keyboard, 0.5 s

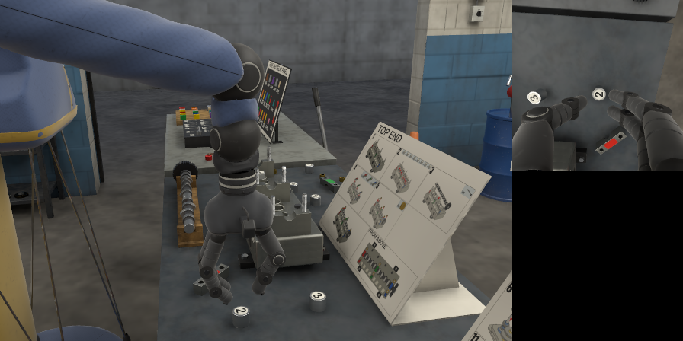R -32 436 689, 1 100 0, -98 1 -17, 35, tips 0 -29 177, 15 28 178, -15 28 178. Base. Camera 513, -1 31 95, 100 2 0

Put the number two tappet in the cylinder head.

> f2 s2 x1
